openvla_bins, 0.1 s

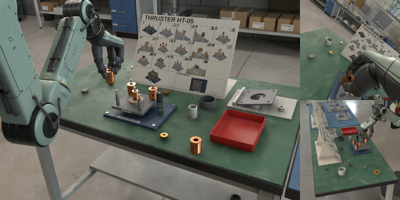R -142 -100 1063, 5 87 49, 50 -44 75, 24, tips 20 34 148, 31 77 150, 8 77 149, -13 51 68. Base. Camera 565, -5 -88 -47

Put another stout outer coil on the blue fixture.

133 134 124 128 128 128 22 128 128 128 128 128 128 128 128 128 128 128 128 128 128 128
